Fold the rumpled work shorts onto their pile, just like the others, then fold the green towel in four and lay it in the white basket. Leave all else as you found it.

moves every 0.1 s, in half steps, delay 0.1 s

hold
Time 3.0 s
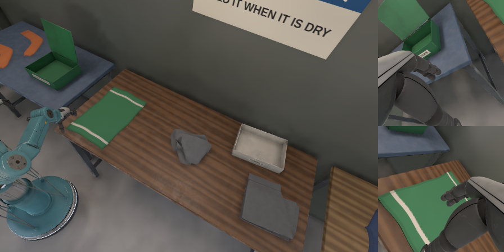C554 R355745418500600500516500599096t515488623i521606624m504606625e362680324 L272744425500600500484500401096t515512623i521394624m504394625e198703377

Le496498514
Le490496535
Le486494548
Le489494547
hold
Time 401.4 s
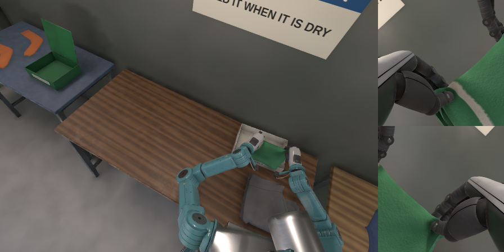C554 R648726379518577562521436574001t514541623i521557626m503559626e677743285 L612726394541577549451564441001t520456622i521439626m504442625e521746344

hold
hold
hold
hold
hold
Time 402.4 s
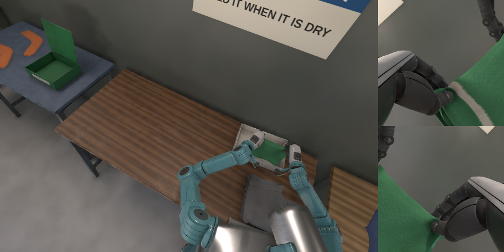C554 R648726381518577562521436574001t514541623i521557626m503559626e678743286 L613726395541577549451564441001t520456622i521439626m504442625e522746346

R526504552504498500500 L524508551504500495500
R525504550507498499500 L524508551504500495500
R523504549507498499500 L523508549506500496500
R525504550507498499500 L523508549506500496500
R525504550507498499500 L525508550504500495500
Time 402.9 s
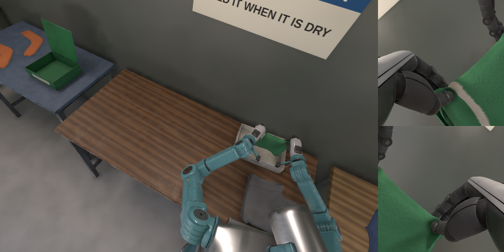C554 R654727393518574565519432571001t514541623i521557626m503559626e676741289 L618728407543574552453568444001t520456622i521439626m504442625e526745347

R525504550507498499500 L525508550504500495500
R525504550505498498500e496482516 L523506549506500496500
R525504548505498498500 L521508548506500496500
R519508543504498500500 L519512543
R515512537504500500500 L516518535503500497500t500470483
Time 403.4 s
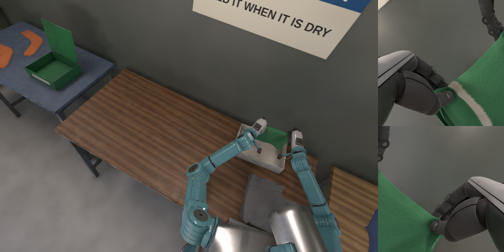C554 R661728406518570569517429568001t514541623i521557626m503559626e674737293 L625730421546570555455571446001t520456622i521438626m504442625e533742348

R513514531504500500500 L513520531503498497500
R513514531505500498500 L513522531503498497500
R515514532505500498500 L513522531503500497500
R513516531504500500500 L513522531503500497500
R513516531504500500500 L512520533503500497500
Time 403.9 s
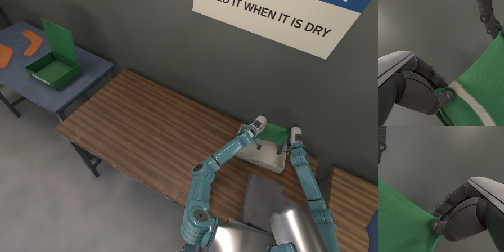C554 R664731416518567572516426566001t514541623i521557626m503559626e670736297 L629735430547568557457574448001t520456622i521438626m504442625e539740348

R513516531504500500500 L513520531503500497500
R510520524 L510524524
R506524516 L508528517
R506526511 L505530513503500499500
R505526513503500499500 L506530511
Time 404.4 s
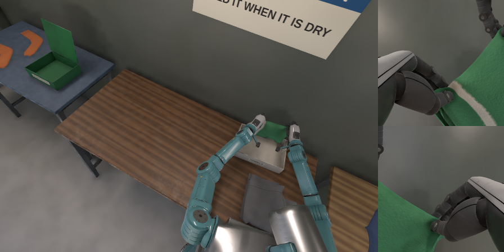C554 R667737423518566573516425564001t514541623i521557626m503559626e664734301 L631742437548566558458575449000t520456622i521438626m504442625e546737348

R505526513 L503530512
R503528512 L505528513
R506526511 L505530513501500498500
R504526510503500499500 L504528510
R501516507 L504518506
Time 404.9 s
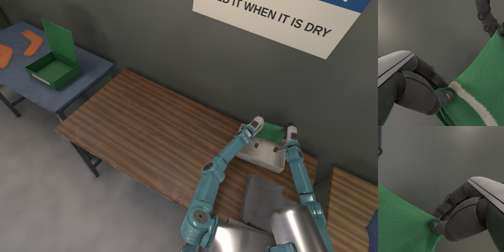C554 R668744426518565574515424563001t514541623i521557626m503559626e659734303 L633749440549565558459576450000t520456622i521438626m504442625e550735347

R499508502 L501506503
hold
hold
hold
hold
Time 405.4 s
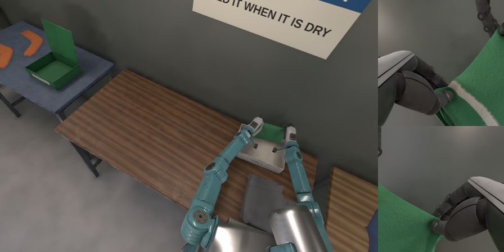C554 R669746427518564575515423562001t514541623i521557626m503559626e657734303 L633751441549565559459576450000t520456622i521438626m504442625e553734347

hold
hold
R501500498 L499498497
hold
hold
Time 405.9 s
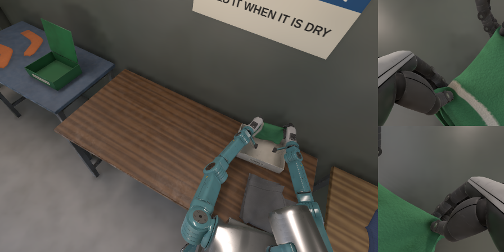C554 R669746427518564575515423562001t514541623i521557626m503559626e657735303 L633751441549565559459576450000t520456622i521438626m504442625e552734347

hold
hold
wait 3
R498506499 L500508500
R499514497 L500516500
R499518497 L499520497
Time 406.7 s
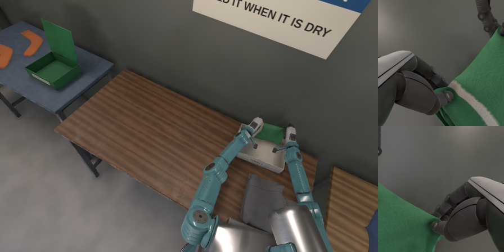C554 R668747426518564575515423562001t514541623i521557626m503559626e657735303 L633752441549565559459576450000t520456622i521438626m504442625e552734347

R501518498 L499520497
R500518500 L498520499
R499518497 L499518497
R495514487497502501500 L496514490
R492512477 L492512479499500502500
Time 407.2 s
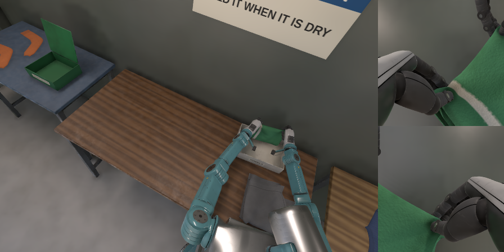C554 R668751426518564575515423562001t514541623i521557626m503559626e655737303 L633757440549565558459576450000t520456622i521438626m504442625e554735346

R489510474497500501500e529526473 L489510474
R488512473 L488510473497500501500
R488512471497500501500 L489510474497500503500
R488512471496500500500 L489512474
R489514474495500502500 L490514476497500503500
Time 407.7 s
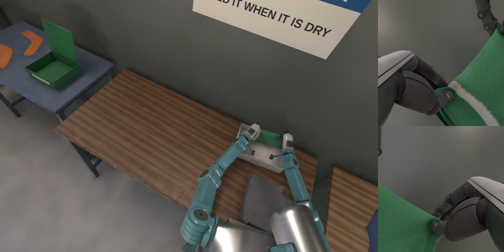C554 R665754419518566573516425564001t514541623i521557626m503559626e660744296 L630760433548567557457574449001t520456622i521438626m504442625e547745342

R490518478493498501500 L492518479496500505500
R493522480493500501500 L493518482494500504500
R493522482492500503500 L493520482493500506500
R492522479492500503500 L493518482493500506500
R492520479490500502500 L493520480493500506500e481508498
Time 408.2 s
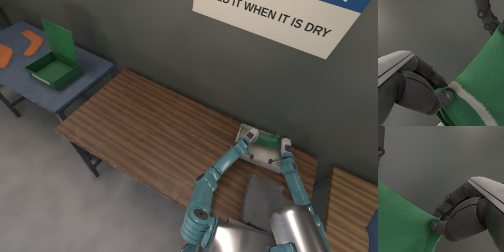C554 R663760413517571568517430569001t514541623i521557626m503559626e664748292 L628765428545571554455570445001t520456622i521438626m504442625e543751340

R493522482490500502500 L493518482493500506500
R493522482490500502500 L492518483492500508500
R493524482488500502500 L494516484491502507500
R493522482488500503500 L494516482491502507500
R493522482488500503500 L492516483491500507500
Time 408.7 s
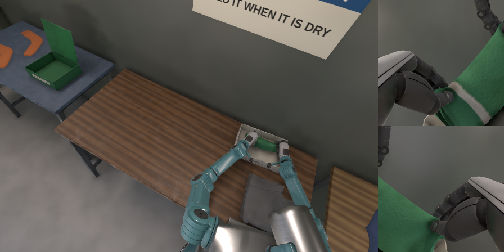C554 R661766407515577561518437575001t514541623i521557626m504558626e666750289 L626770423541577549450563440001t520456622i521438626m504442625e538752339

R493522482488500503500 L493518482490500509500
R493522482488500503500 L494516484490500509500
R493522482488500503500 L494516484490500509500
R494522484488500503500 L496516485490500509500
R495520487488500503500 L497514488490500509500
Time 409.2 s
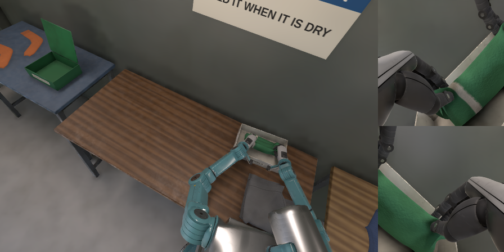C554 R659772402513584553520446581001t514541623i521556626m504558626e668751287 L624774418535584541446554435001t520456622i521439626m504442625e536753340

R496520490486500503500 L496512490490500509500
R496518490486500503500e507490503 L495512491490500509500
R496520490488500503500e507490503 L496514490490500509500
R498518490488500503500e506494502 L496514490490500509500
R495520491488500503500 L496514490490500509500
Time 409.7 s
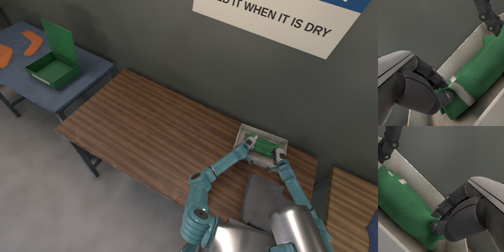C554 R658777399511590543522456587001t514540623i521556626m504558626e669750287 L623778415528590533443544431001t520457622i521439626m504443624e536752340

R495518491488500503500 L497512492490500509500t500469482
R496512494492500503500 L498508495
hold
hold
hold
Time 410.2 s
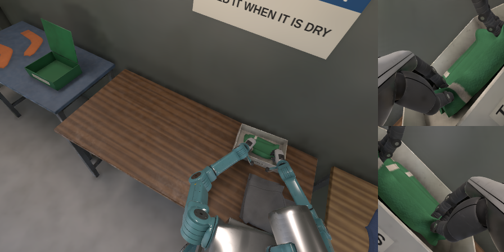C554 R657780397509593537522462590001t514540623i521556626m504558625e669749288 L622781413524593529441537429001t520457622i521439626m504443624e536751341

R502506501493500501500 L501504503496500505500
R503510503488500503500 L501510503491500507500
R502510505486500503500 L504512502490500509500
R500510504486500503500 L502512501489500511500
R501512503486500503500 L502510501489500511500
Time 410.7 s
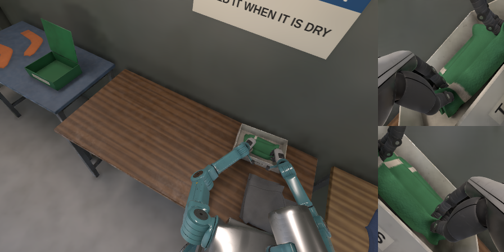C554 R657783398507596528523471593001t514540623i521556626m504558625e667746291 L622783413518596522439529426001t520457622i521439626m504443624e539748343

R501512503488500503500 L501510503490500509500
R501508503492500503500 L502508501493500506500
Rm501486493 L500504500
hold
hold
hold
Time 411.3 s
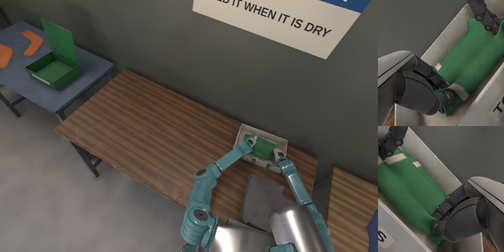C554 R657784398505597522523477595001t514540623i521556626m503557625e666745293 L622784413514597518438523425001t520457622i521439626m504443624e542746344

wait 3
R500502500
hold
hold
R502502501
Rt506533483i498475488m502487494 Lt500471484i498526488m501510495
Rt504519492i499486494m501493497 Lt497485494i499517494m500505498
Rt502501499i500499498m501499499 Lt495502500i499506498m500499500
Rt501495501i500503500m500502500 Lt494508502i499501499m500498501
Rt501494501i500503500 Lt494508502i499502499m500498501
Ri500503500 Lt494506501
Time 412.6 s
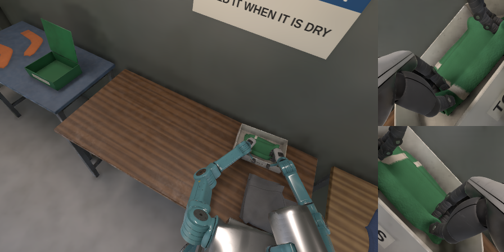C554 R657785398505597522523477595008t515535624i521559626m504559625e666745293 L622784413514597517438522425010t517465625i521440625m504441625e542746344

Rt501493500i499505499m500504500 Lt496507500i500498500m500496500
R499500502i500503500m500503500 L501500503m500496500
Rt500493500i500504500m500504500 Lt499506499i500496500m500495499
R501498503t500494500i500503500m500504500 L501498503t501502500i500496500
R501498503i500505500m500505500 Lt502502500i500495500m500496500
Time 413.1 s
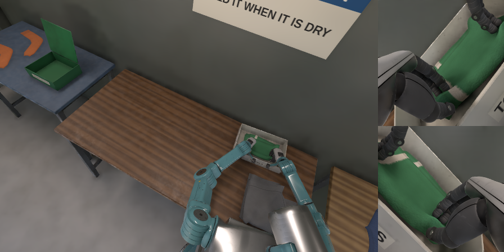C554 R657784398505597522523477595021t515527624i521564625m504564625e666744293 L622784414514597517438522425022t513473624i521437625m504436625e542746344

R501496503t500498500m500504500 L501496503i500495500m500496500
R501494503i500503500m500503500 L501494503t501501500
R502492501 L502490501m500498500
R500486500 L501486498
R500480500 L500480500
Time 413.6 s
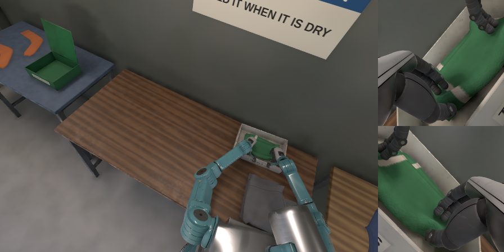C554 R658783399505597522523477595028t515525624i521568625m504568625e666744294 L622783414514597517438522425027t515474624i521432625m504432625e542745344

R500474500498500499500 L500474500
R500468500 L500468500497500501500
R499460497496500500500 L499460497495500502500
R497452497492500503500 L499452497493500506500
R499448497490500502500 L500448496492500508500
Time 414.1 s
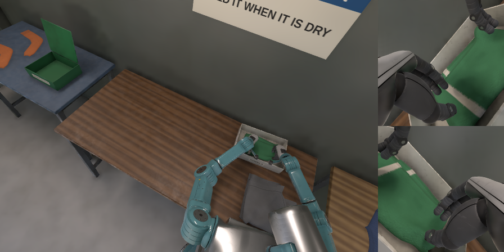C554 R657775398505598520523480595028t515525624i521568625m504568625e668741295 L622774414513598515438520424027t515474624i521432625m504432625e542743346

R497444497490500502500 L500444496493500506500
R497456497493500501500 L499456497494500504500
R499476497496500500500 L499478497497500503500
hold
L500500500
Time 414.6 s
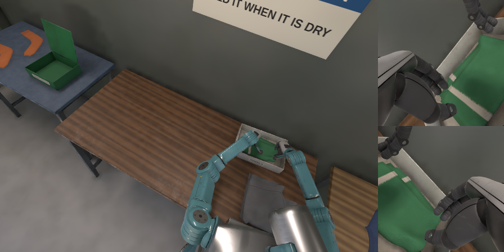C554 R657764397504599514524486596028t515525624i521568625m504568625e668735298 L622764413509599511437514424027t515474624i521432625m504432625e544737349

hold
R500504500t500502500i500498500m500498500
R506518502t500507499i500497500
R512534503499500502500t500502500i500498500e502502496
R514542504e502504496
R514544502497500501500
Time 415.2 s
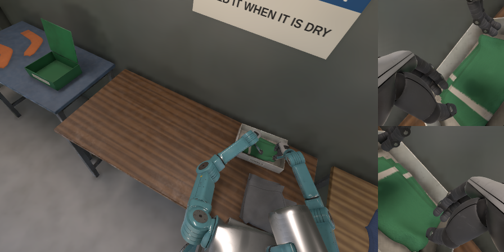C554 R659770398503599513524486596022t515528624i521566625m504566625e668736297 L622764413509599511437514424027t515474624i521432625m504432625e544736349

R512546503
R512540503
R508532501
R504524502
R500520500
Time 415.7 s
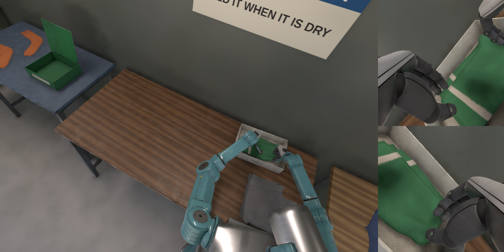C554 R661779398503599512524488596023t515528624i521566625m504566625e667738297 L622764413509599511437514424027t515474624i521432625m504432625e544736349

R500518500
R500518500
R500518500
R500518500
R500518500
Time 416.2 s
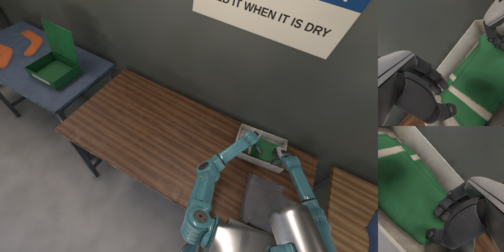C554 R661784398503599512524488596023t515527624i521566625m504566625e666739297 L622764413509599511437514424027t515474624i521432625m504432625e544736349

hold
hold
R500504500
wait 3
R500492500 L500498500t500502500i500499500m500499500
R500480500 L500496500
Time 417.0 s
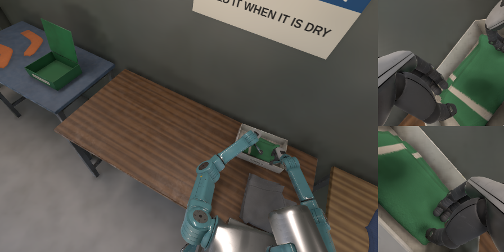C554 R661785398503599512524488596023t515528624i521566625m504566625e665740297 L622764413509599511437514424027t515474624i521432625m504432625e544736349

R502472501t499499500m499501500 L499494502
R501470498t500496500i500503500m500503500 L499492502t500502500i500498500m500498500
R499462497t500497500m500503500 L500490500t500505500i500495500m500495500
R499456497498500499500i500503500 L500486500i500495500
R501450498497500501500 L500484500
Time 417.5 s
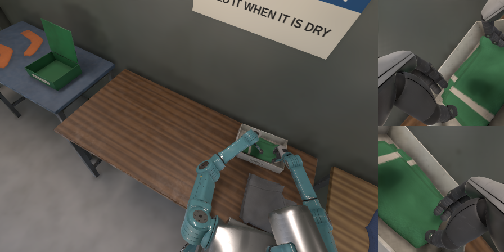C554 R661777398503599512524488596029t515525624i521568625m504569625e667738297 L622762413509599511437514424035t515478624i521428625m504428625e544736349

R499452497 L500484500
R500452496 L500484500
R498452495497500501500t500497500i500503500m500502500 L499482497t501502500i500498500m500498500
R496448485495500502500t500492500i500508500m500508500 L490474487497500503500t501508500i500493500m500492500
R493442475493500501500t500487500i500513500m500513500 L481466479492500508500t500510500i500490500m500490500
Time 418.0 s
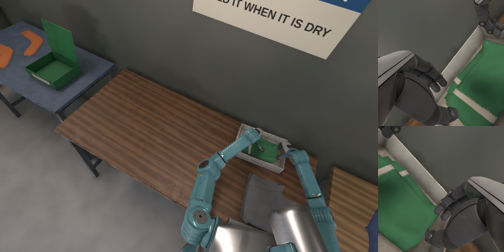C554 R661765397502599510524490597032t515523624i521570625m504570625e669734298 L621758412509599510437514424041t515481624i521425625m504425625e544734350

R492440468490500502500t500487500i500512500m500513500e522476500 L476462475490500509500
R491440466488500502500i500508500e519472502 L477460473490500509500e488480512
R491440466488500502500 L475462472490500509500t500502500
R491442470490500502500 L476462475490500509500
R495466481 L486478483
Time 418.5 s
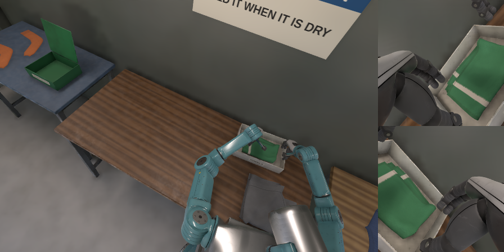C554 R659749388501600502524498597059t515510624i521584625m504584625e673728298 L615748405502600502436503423060t515491624i521416625m504416625e541730352

R499488493
hold
hold
L500498500
hold
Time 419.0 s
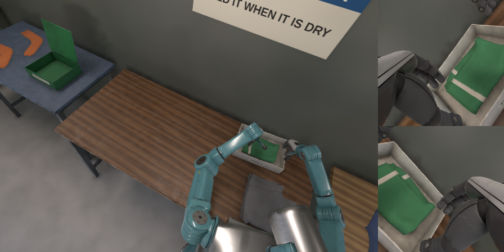C554 R658746386500600500524500597060t515509624i521584625m504584625e674726299 L614746404500600500436500423060t515491624i521416625m504416625e541729353

B499500500
B495500500
B487500500
B478500500
B469500500
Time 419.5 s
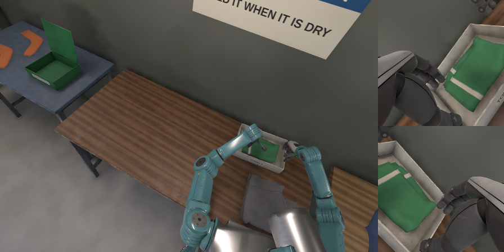C554 R657747383500600500524500597060t515509624i521584625m504584625e673726296 L612746401500600500436500423060t515491624i521416625m504416625e540729351

B461500500
B453500500
B447500501
B442500501
B438500500
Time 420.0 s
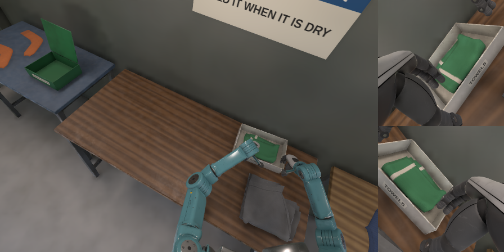C554 R647746360500600500524500597060t515509624i521584625m504584625e664726276 L603746378500600500436500423060t515491624i521416625m504416625e531729330

B434500500
B432500500
B431500500
B432500500
B434500501
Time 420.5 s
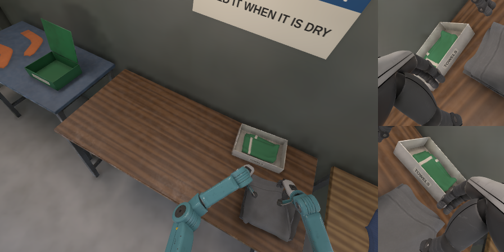C554 R632746322500600500524500597060t515509624i521584625m504584625e648726235 L587746340500600500436500423060t515491624i521416625m504416625e514729289

B437500501
B441500500
B446500500
B452500500
B459500500
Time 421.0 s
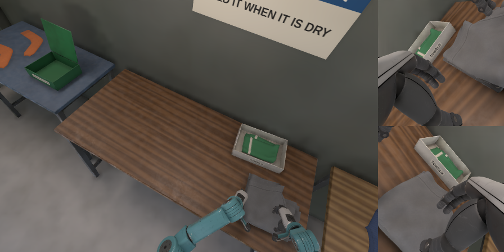C554 R620746295500600500524500597060t515509624i521584625m504584625e638726211 L576746313500600500436500423060t515491624i521416625m504416625e504729265

B467500500
B476500500
B485500500
B493500500
hold
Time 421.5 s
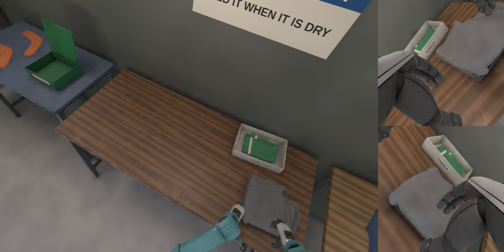C554 R615746282500600500524500597060t515509624i521584625m504584625e631726195 L570746300500600500436500423060t515491624i521416625m504416625e498729249

hold
hold
hold
hold
hold
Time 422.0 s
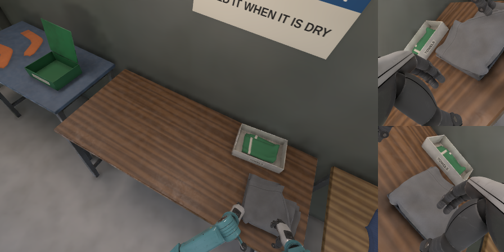C554 R615746283500600500524500597060t515509624i521584625m504584625e631726195 L571746300500600500436500423060t515491624i521416625m504416625e498729249

hold
hold
hold
hold
hold
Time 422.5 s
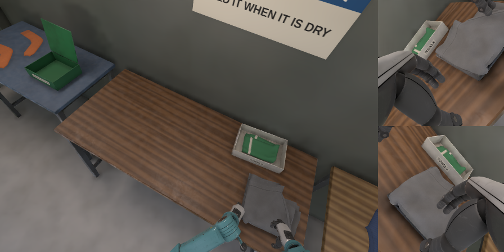C554 R615746282500600500524500597060t515509624i521584625m504584625e631726195 L571746300500600500436500423060t515491624i521416625m504416625e498729249

hold
hold
hold
hold
hold
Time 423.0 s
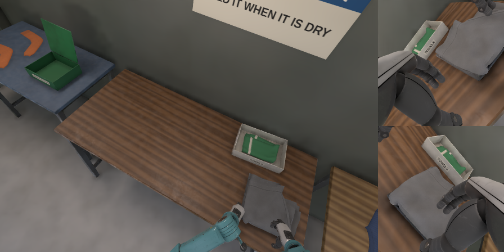C554 R615746282500600500524500597060t515509624i521584625m504584625e631726195 L571746300500600500436500423060t515491624i521416625m504416625e498729249

done
